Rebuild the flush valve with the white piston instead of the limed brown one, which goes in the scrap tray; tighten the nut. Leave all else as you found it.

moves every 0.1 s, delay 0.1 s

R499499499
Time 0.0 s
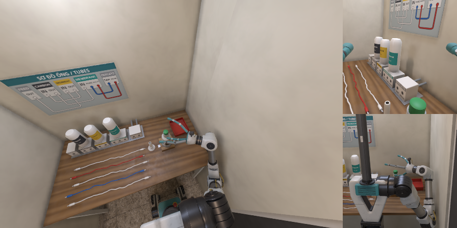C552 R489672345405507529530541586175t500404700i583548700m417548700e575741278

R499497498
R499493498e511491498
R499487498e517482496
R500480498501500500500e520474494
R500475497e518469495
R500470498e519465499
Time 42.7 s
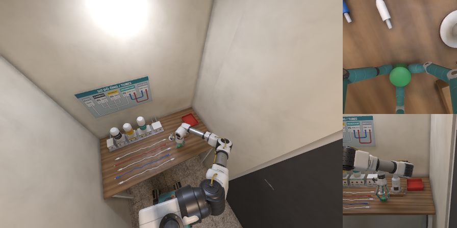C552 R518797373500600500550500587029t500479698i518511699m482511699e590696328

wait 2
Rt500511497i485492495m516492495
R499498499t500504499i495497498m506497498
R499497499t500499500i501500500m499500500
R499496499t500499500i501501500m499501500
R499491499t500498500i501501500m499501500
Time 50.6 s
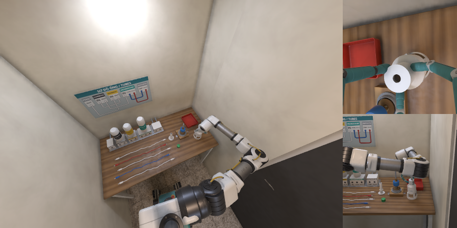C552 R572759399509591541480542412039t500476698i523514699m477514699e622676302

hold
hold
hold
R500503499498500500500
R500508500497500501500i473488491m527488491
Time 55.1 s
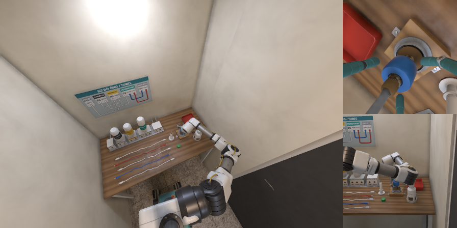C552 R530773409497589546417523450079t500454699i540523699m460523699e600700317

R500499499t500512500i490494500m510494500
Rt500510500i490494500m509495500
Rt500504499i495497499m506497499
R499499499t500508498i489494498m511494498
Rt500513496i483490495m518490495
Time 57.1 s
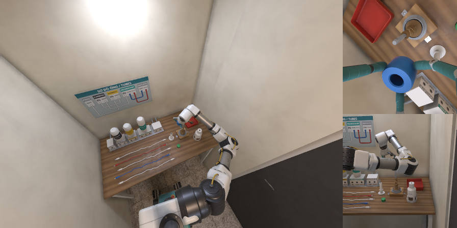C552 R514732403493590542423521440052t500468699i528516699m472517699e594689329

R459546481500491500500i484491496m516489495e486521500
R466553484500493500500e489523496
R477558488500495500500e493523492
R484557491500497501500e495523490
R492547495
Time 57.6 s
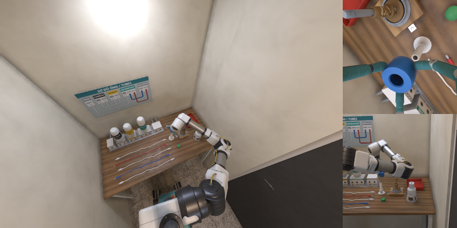C552 R501755397489591540429521433052t500468699i528516699m472516699e588699328

R496533497
R498517498
hold
hold
hold
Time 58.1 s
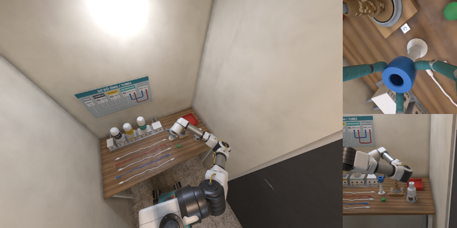C552 R500764396488591541429521432052t500468699i528516699m472516699e587702326

R498503499500500499500
R496508499499500499500
R496513499
R497516499
R499523498
R499528498
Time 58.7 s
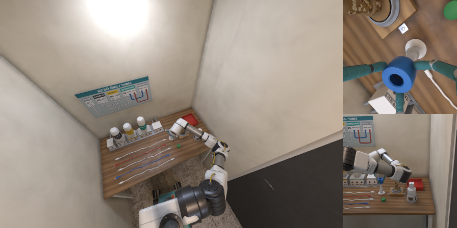C552 R499769397488591540430521432052t500468699i528516699m472516699e586704325

R499532499
R499533499
R500528498
R500519499
R499509498
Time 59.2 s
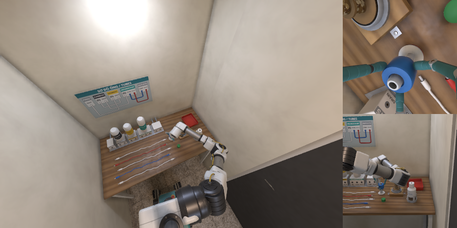C552 R499783396489591540430521432052t500468699i528516699m472516699e584709323

R499503499
hold
hold
hold
Rt500509499i489493497m512491497
R499497499t500503499i496498499m504497499
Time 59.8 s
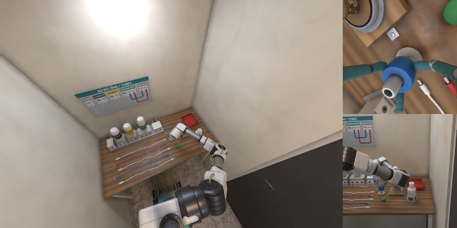C552 R499784397488591540430521432052t500468699i528516699m472516699e584710323

Rt500499500i501500500m499500500
R499495499t500499500i501501500m499501500
R500492499t500498500i502501500m499501500
R500485499t500498500i502501500m498501500
R500472499t500495500i505503500m495503500
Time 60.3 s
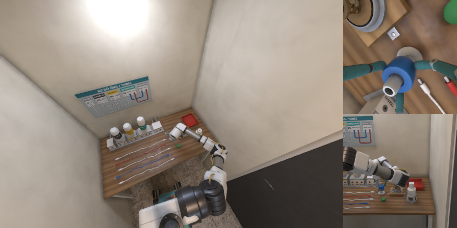C552 R499783397488591540430521432057t500465699i530517699m470517699e584709323

R501459499t500490500i509505500m492505500
R505448501500501500500
R512443504500502500500t500503501i497498501m503498501e513475508
R520443507501504500500t500511501i490494501m510494501
R529446511501506500500t500512500m510494500
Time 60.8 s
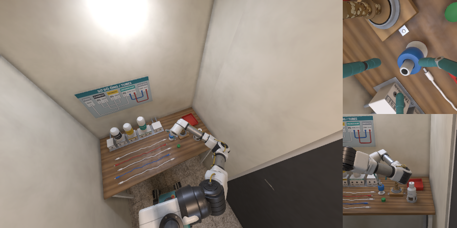C552 R502764398489591540429521433068t500460699i535520699m465520700e589701326

R537453514502508500500t500503499i496498499m505498499
R543459517502509500500t500508498i490495497m510494497
R547467518503510500500t500502500i497499499m503499499
R548475518503510500500t500507500i492495499m508495499
R541491515503509500500t500498501i504502502m496502502
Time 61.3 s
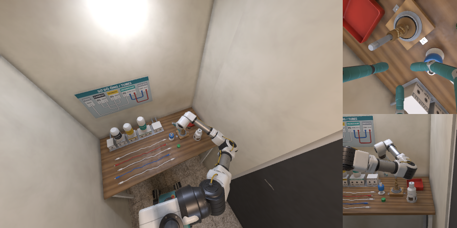C552 R520746405494589544421523443042t500471699i523514698m477513698e599692324

R531508512502506500500
R517530507502504500500
R508544503501502500500
R501548499
R499542498
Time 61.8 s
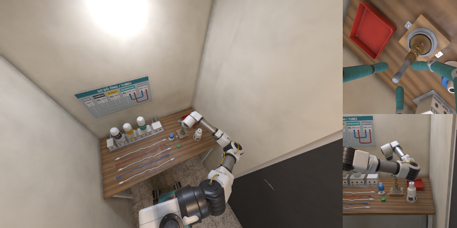C552 R530755409497588547417523450047t500470699i526515700m474515700e601694319

R499531498
R499521498
R499511499
hold
hold
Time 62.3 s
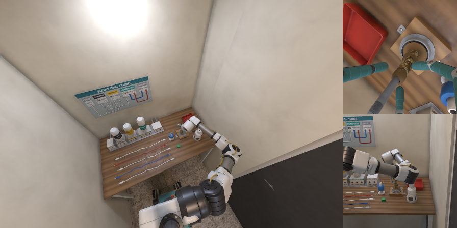C552 R530766409497588547416524450048t500470699i526515700m474515700e600698318

hold
Rt500502500i497499500m503498500
Rt500508500i492496500m508496500
Rt500511500i489494500m511494500
Rt500511500i489494500m511494500
Rt500502500i499499499m502499499
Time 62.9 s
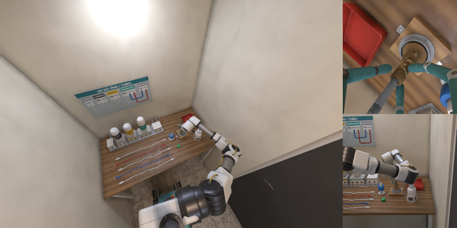C552 R530767409497588547417524450025t500481699i516510700m484509700e601698318

Rt500505499i493496498m507496498
Rt500509497i487492495m514492495
Rt500517495i479487492m521488492
R499497499
R499491499498500500500t500515495
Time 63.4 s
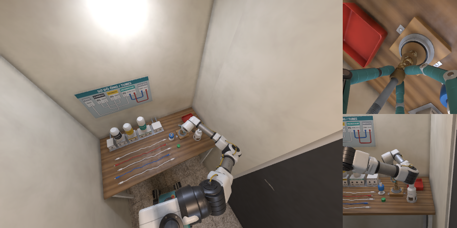C552 R530767409497588547417524450018t500484699i513508698m487508699e601698318

R499483500495500500500m518488492
R499469501494500499500
R499456501494500499500
R499444500496500499500e500478513
R500437499
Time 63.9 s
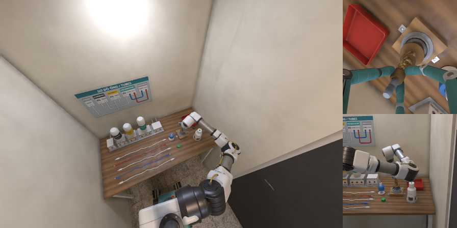C552 R530756409497591540417520449018t500484698i512508698m487508699e599695321

R500433498
R500433498
R499433499
R499433499
R500432500
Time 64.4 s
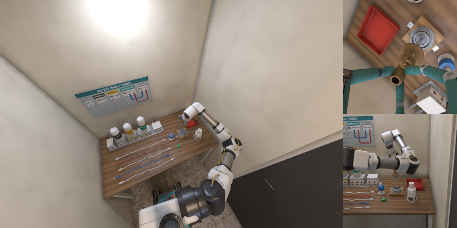C552 R530727410498592540417520448018t500484698i512508698m487508699e599684326

R501432501i484487493m519488492
R503433504
R504434506500501500500
R506435511500502500500e491465513
R510438516500502500500e491461512
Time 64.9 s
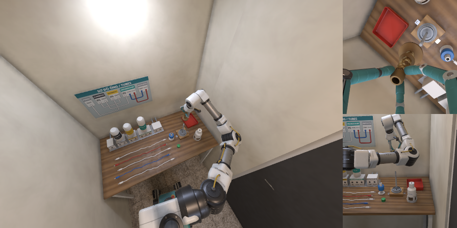C552 R532696412498592539416520449017t500484698i512507698m488508699e594670334

R516448525500503500500e491465510
R522463533500504500500
R526487541500505500500
R528508545501505499500
R527528543501505499500
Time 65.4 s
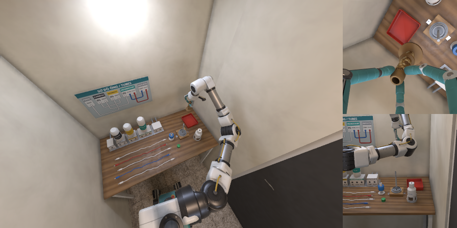C552 R542684427500592538413519454017t500484698i512507698m488508699e590660338

R525539539501504499500
R522548533501504500500m518487492
R518554528501503500500
R515557522502503500500
R512559518
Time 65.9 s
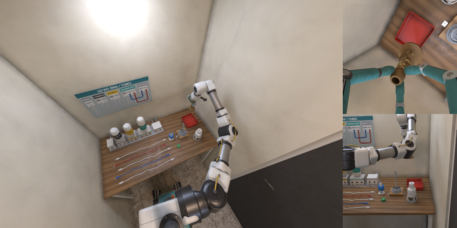C552 R552705442502592539411519459017t500484698i512507698m487507699e588667338

R509561514501502500500
R507562511
R505563509
R504563507501501500500
R503563505
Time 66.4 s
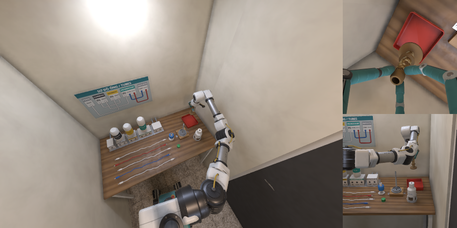C552 R556733448503592539410519461017t500484698i512507698m487507699e586677337

R503563503
R501561501
R500558500
R500545499
R500531498
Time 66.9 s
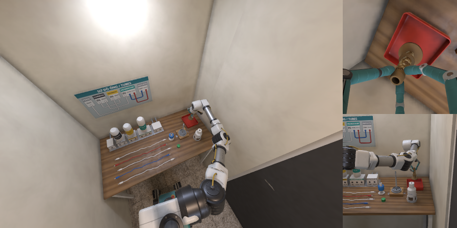C552 R557759449503592539410519461017t500484698i512507698m487507699e583687335

R499515498
Rm517486492
hold
hold
R499506499
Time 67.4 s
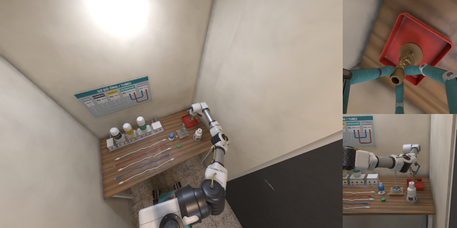C552 R557764450503592539410520461017t500484698i512507698m487507699e582689335

R499514499499500500500
R498525498499500501500
R498530498499500501500
R498528498499500501500
R500520498
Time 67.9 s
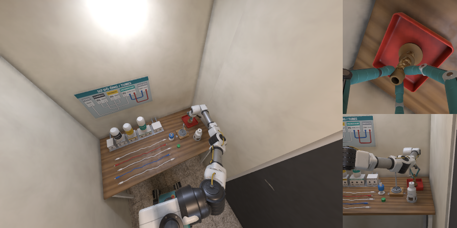C552 R557773450502592538410518461017t500483698i512507698m487507699e579691336

R499510498
hold
hold
hold
Rt500507498i492493497m510494496
Rt500501500i500500501m501500500
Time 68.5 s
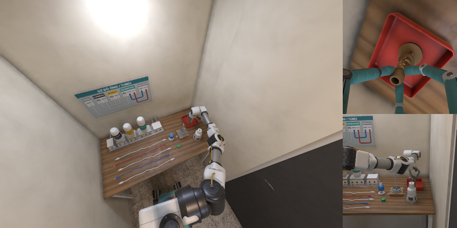C552 R557777450502593538410518461017t500483698i512507698m487506699e577693336

R500498499t500499500i501501500m499501500
R500496499t500499500i501501500m499501500
R499491499t500498500i502501500m498501500
R499484498t500498500i502501500m498501500
R498470497t500491500i509504500m492505500
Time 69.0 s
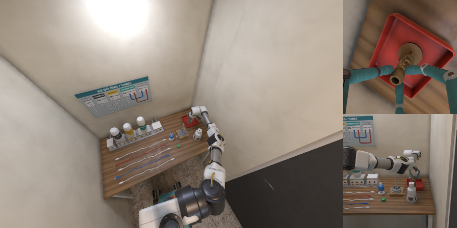C552 R557776450502593538410518461023t500481699i514509699m484508699e578693336

R496457494500498499500i510505500m491505500
R490446490500494498500m493505500
R485443485499490497500i503502500m498502500
R477444478499485496500t500497500i503502500m498502500
R470449472499481494500
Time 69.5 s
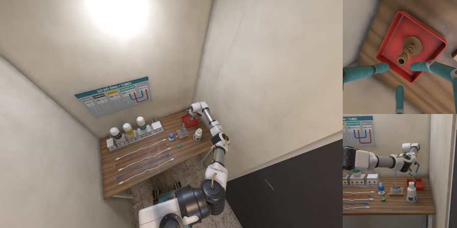C552 R554759447501593538412519456043t500472699i524514699m476514699e584687335

R464458465499476493500
R460466461499473492500
R457475458499471491500
R454481457499470491500
R453487456499469491500
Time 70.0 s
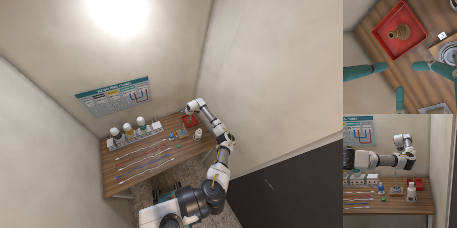C552 R537741432498593537439528426048t500469699i526515699m474515699e591682333

R452492455499468491500
R453498454500468491500
R452502455500468491500
R454509456501468491500
R455517457501469492500
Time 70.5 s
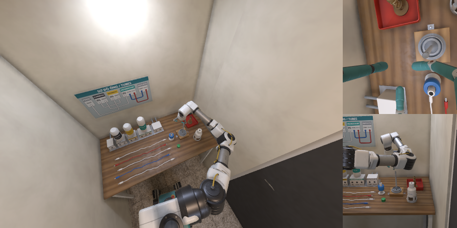C552 R516740413494594535485534407048t500469699i526515699m474515699e589683334

R459529461501473493500
R465538466501477494500
R474547475500482495500
R482549482500488497500
R491542490500493499500
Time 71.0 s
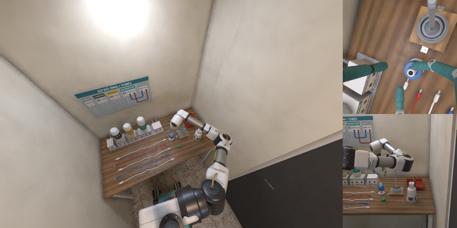C552 R500755399491594533523534409048t500469699i526515699m474515699e585690334

R495530494
R498516498
R499506498
hold
hold
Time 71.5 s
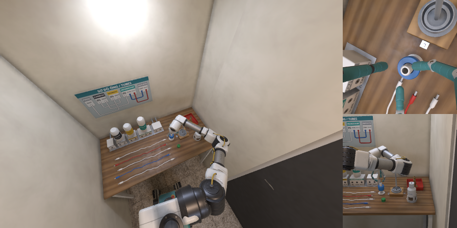C552 R498766397490594533527534410048t500469699i526515699m474515699e585693332

hold
R499505499
R499512499
R499521499
R500526500
R500524499
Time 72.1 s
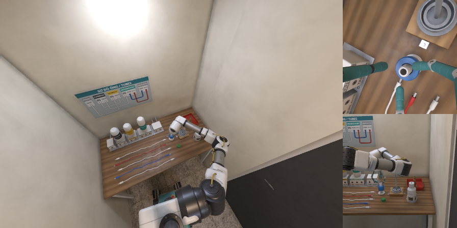C552 R498769397490594533527534410048t500469699i526515699m474515699e584695332

R499518498
R499509499
hold
hold
hold
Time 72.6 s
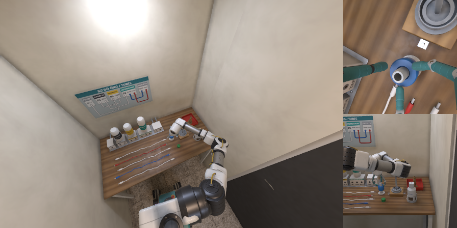C552 R499777397490594533527534410048t500469699i526515699m474515699e583698331

Rt500501500i498499500m502499500
Rt500507500i493496500m507496500
Rt500511500i490494500m510494500
Rt500511500i490494500m510494500
Rt500511500i491494500m509495500
Rt500504500i496498500m504498500
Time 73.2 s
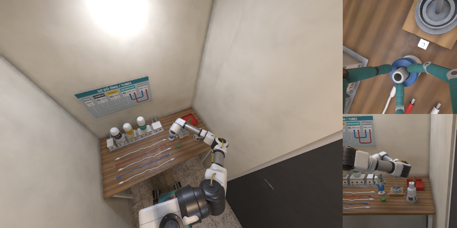C552 R499777397490594533527534410027t500480699i517510699m483510699e583698331

Rt500504500i500500501m499500500
Rt500504498i493496497m507496497
Rt500510496i485492494m516491494
Rt500512495i481489492m519489492
R499498499500500499500t500511496i483491493
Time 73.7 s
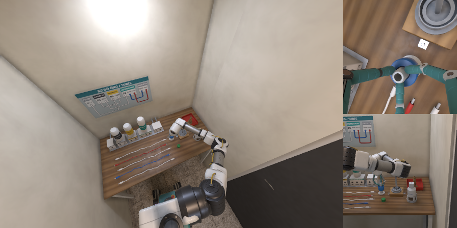C552 R499777397490594533527534410018t500485698i514508699m486508699e583698331

R499492499497500498500m518490493
R498482500494500498500
R499467501493500498500t500510497
R499452502493501498500
R502440501t500511497i481492493m519489493
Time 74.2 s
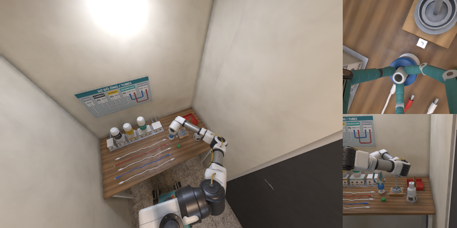C552 R499772397492596528527529408017t500486698i513507699m487508699e582696333

R504434501498501499500t500512496i479491492m521488491
R510432502499502499500
R515432504500503499500m522488491
R522434508500505500500
R529438511500506500500
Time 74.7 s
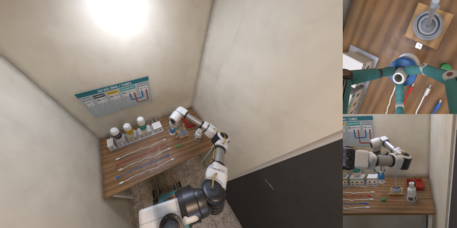C552 R503742399494597524525525407017t500486698i513507699m486508699e584682337

R537445514499508500500
R543451517500509500500
R548461519500510499500
R549470519500510499500
R540483515500508500500
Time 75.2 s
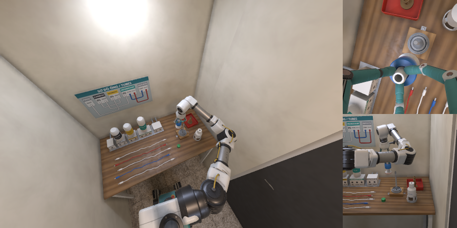C552 R521721406497597525513525404017t500486698i513507699m486508699e592672335

R528493510500506500500
R514499504
hold
Ri479492492m523489491
hold
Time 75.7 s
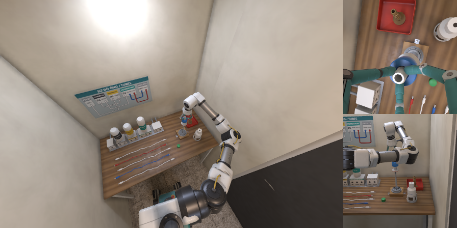C552 R531719410498597524506525403017t500486698i513507699m486508699e594671333

hold
hold
R499503499500500501500
R499507499500500502500
R500512499
R499515499
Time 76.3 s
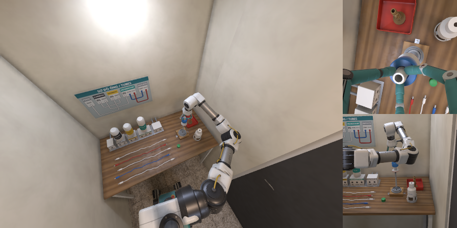C552 R530721410497597524506524403017t500486698i512508699m486508699e595673333

R499521499
R499528498
R499537498
R500544498
R499550499
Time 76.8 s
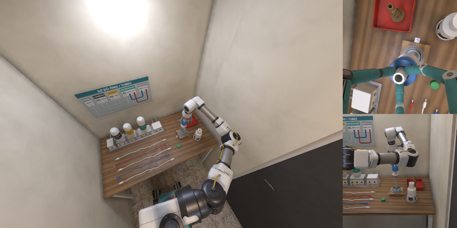C552 R530733410497597524506524403017t500486698i512508699m486508699e596678331

R499552499
R499552499
R499550498t500511497i479492492m523490491
R499545498
R499538498
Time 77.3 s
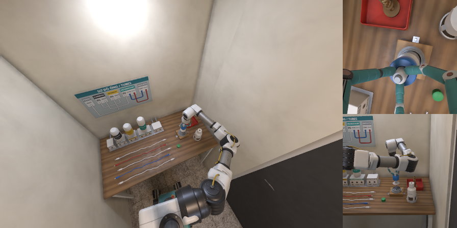C552 R530756410497597524506524403017t500486698i512508699m486508699e595686329

R499528498
R499518498
R499509498
hold
hold
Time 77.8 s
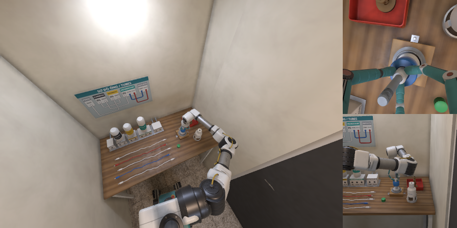C552 R530766410497597525506525403017t500486698i513508699m487508699e594689328

R499501499500500500500
hold
Rt500508498i483494494m517492494
Rt500503499i494498498m506497498
R499500499t500499500i501500500m499500500
Rt500499500i501501500m499501500
R499498499t500498500i501501500m499501500
R499493498t500498500i501501500m498501500
R499485498t500494500i505503500m495503500
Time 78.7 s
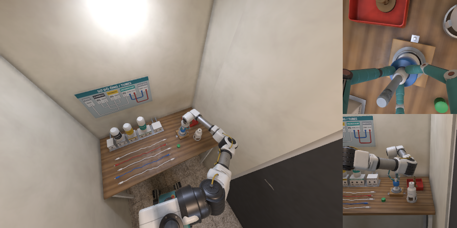C552 R530766410497597524506525403022t500484698i515509699m484509699e594689328

R499472498t500489501i510506500m491505500
R500462499t500490501
R502458498t500493501
R505459497501501500500
R518467492503504499500t500493500i505503500m494503500
